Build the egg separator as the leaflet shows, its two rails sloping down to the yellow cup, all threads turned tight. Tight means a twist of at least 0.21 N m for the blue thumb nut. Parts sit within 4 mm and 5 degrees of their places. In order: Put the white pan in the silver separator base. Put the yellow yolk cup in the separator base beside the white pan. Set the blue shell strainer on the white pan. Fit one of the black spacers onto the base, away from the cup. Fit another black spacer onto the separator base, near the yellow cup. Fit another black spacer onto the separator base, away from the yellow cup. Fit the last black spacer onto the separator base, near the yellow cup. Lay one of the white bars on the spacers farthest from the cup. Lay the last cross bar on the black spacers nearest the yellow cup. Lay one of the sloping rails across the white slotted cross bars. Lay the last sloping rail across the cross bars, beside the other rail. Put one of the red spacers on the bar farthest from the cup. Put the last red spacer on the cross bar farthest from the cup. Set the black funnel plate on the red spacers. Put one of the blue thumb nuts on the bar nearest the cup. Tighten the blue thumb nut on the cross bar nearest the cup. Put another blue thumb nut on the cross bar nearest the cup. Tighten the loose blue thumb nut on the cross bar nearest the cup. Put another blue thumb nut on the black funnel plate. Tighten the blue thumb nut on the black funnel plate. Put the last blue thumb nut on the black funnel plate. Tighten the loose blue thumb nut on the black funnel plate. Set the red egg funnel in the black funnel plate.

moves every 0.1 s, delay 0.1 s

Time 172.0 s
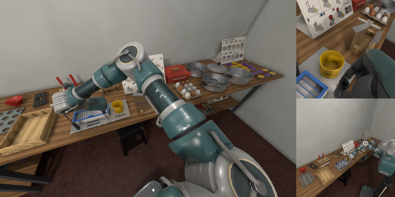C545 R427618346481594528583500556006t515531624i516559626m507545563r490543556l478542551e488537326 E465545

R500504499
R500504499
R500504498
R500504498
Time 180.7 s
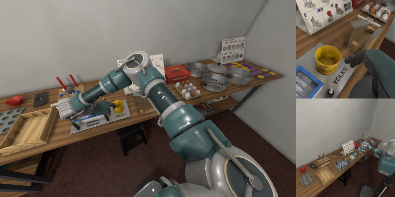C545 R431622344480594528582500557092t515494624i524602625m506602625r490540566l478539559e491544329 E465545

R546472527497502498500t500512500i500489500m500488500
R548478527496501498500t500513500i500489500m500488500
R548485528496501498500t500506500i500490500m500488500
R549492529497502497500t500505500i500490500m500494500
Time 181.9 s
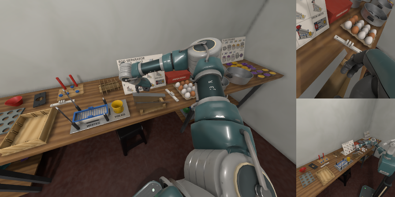C546 R490611379490599514585501552041t515519624i524575625m506576625r490540565l479539559e545536336 E465545

R550499528497502498500e532511493
R550499528497502498500e529513493
R551500528497502498500
R550501529497501497500
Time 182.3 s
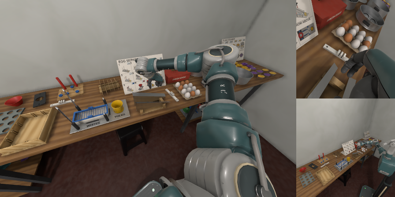C546 R510611392493599509586501550046t515517624i524578625m506577625r490540566l479539560e559540333 E465545

R550504528497501497500e516514496
R548511527497501498500e512517498
R546520526497502498500e506514499
R541530524498502498500
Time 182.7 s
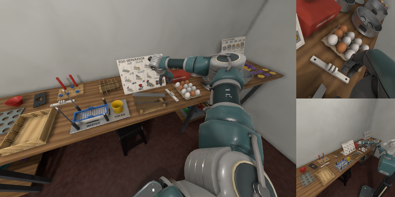C546 R530614404497600504587501549046t515517624i524578625m506577625r490540566l479539560e566545331 E465545

R535537521498501498500
R530539517
R524535513499500499500
R519529510500501499500
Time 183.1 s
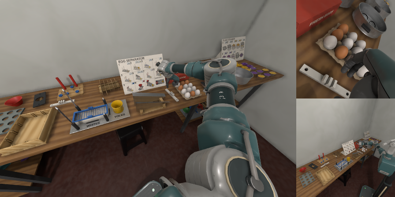C546 R544629412499600501588501548046t515517624i524578625m506577625r490540566l479539560e564550332 E465545

R515522508500501499500
R510515505500500499500
R505507501
hold
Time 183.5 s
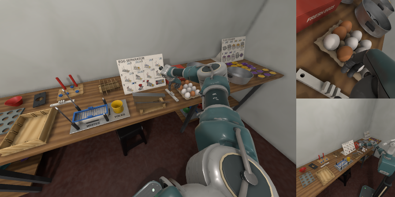C546 R550638416500600499588500547046t515517624i524578625m506577625r490540566l479539560e561555333 E465545

hold
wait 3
R499498498
hold
hold
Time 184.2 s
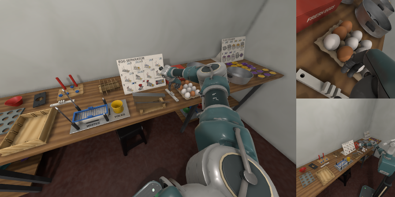C546 R550638416500600500588500547046t515517624i524578625m506577625r490540566l479539560e561556333 E465545

hold
R498509499
R497519500
R497522499
R499518499
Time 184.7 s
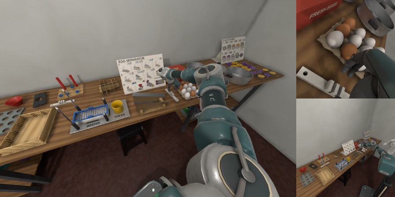C546 R549643416500600499588500547046t515517624i524578625m506577625r490540566l479539560e559558334 E465545

R499514498
R500511498
R500510498
R500509498
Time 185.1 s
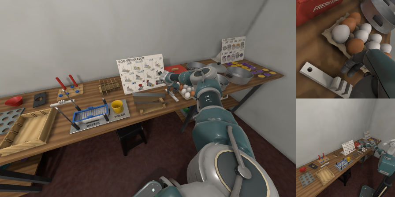C546 R549649416500600499588500547046t515517624i524578625m506577625r490540566l479539560e556561335 E465545

R499506498
hold
hold
hold
Rt500505500i500495500m500496500
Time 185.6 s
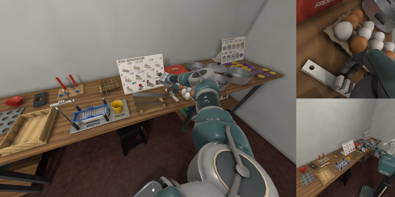C546 R549651416500600500588500547046t515517624i524578625m506577625r490540566l479539560e555563335 E465545

hold
Ri500495500m500496500
Rt500503500i500495500m500496500
Rt500503500i500495500m500496500
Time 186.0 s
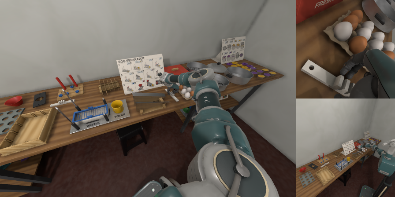C546 R549651416500600500588500547036t515521624i524572625m506573625r490540566l479539560e555563335 E465545

Rt500503500i500495500m500496500
Rt500503500i500495500m500496500
Rt500503500i500495500m500496500
Rt500503500i500495500m500496500
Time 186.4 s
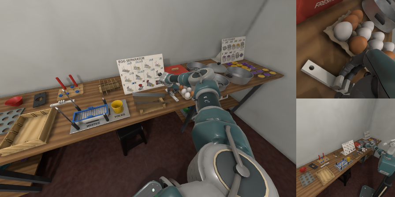C546 R549651416500600500588500547027t515525624i524566625m506568625r490540566l479539560e555563335 E465545

Rt500503500i500495500m500496500
Rt500504500i500495500m500496500
Ri500499500m500496500
Rt500499500m500496500
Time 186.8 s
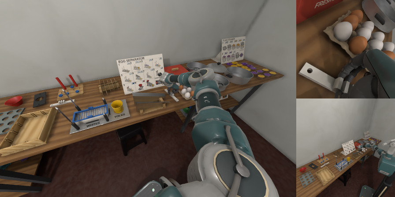C546 R549651416500600500588500547020t515527624i524561626m506563625r490540566l479539560e555563335 E465545

Rt500502500i499497500m501500500
Rt500509498i499494498m500498498r500500499l500500499
Rt501516496i499492498m500495498r500500497l501500497
Rt501519495i499491497m499493497
Rr500500497l501500497
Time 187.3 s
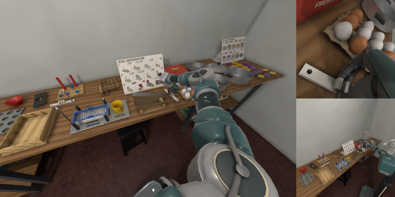C546 R549651416500600500588500547017t515529624i524560626m506562625r490540564l479539558e555563335 E465545

Rt502518495i498490497m500492497r500500497l501500497
Rm500492497r500500497
Rr500500497l500500498
Ri498490496r500501497l500500498
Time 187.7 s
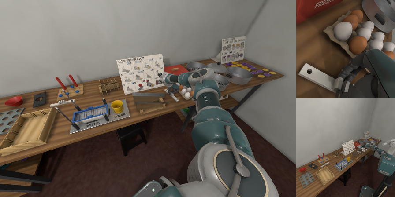C546 R549651416500600500588500547017t515529624i524560626m506561625r490540561l479539555e555563335 E465545

hold
R500497498r500501498l500501498
R500488498
R499477498
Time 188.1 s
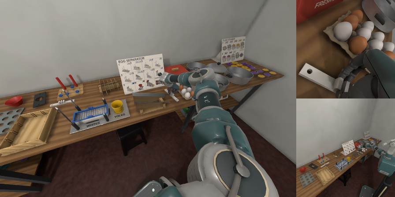C546 R549651416500600500588500547017t515529624i524560626m506561625r490541558l479540552e555562335 E465545

R494463496501499501500t503518495r500501499l500501499
R486453494500499501500
R475451492500498502500
R466455491499498503500r499501499l500501499
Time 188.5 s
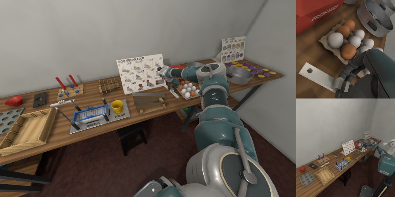C546 R545635415499600500588501548017t515529624i524560626m506561625r490541557l478541551e560556334 E465545

R461458490499498503500e494481501
R461458490499498503500
R461458489499497503500
R462458489499497504500
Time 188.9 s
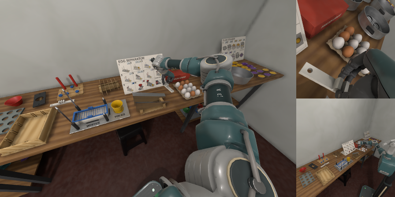C546 R530618412495600499586505551017t516529624i524560626m506561625r490542556l478542551e560548333 E465545

R461458490499497504500
R461458490499498504500
R460458490499498503500
R461458489499497503500
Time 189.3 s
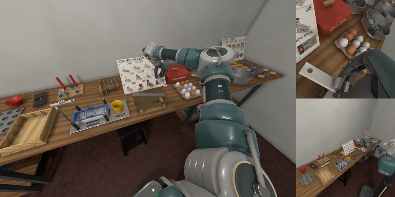C546 R515602408490599498584510554017t516529624i524560626m506561625r490542556l478542551e556541334 E465545

R461458489499497503500
R461458488500497503500
R459462483500497503500
R458467477500496502500e480482499
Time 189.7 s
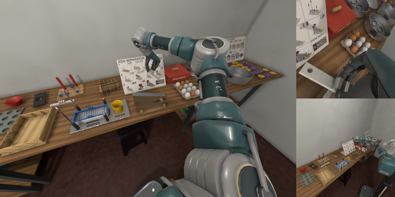C546 R499585404486599497581513557017t516529624i524560626m506561625r490542556l478542551e548535334 E465545

R459477468500495500500
R460485462501495498500
R462493457501495497500
R463497455501495497500
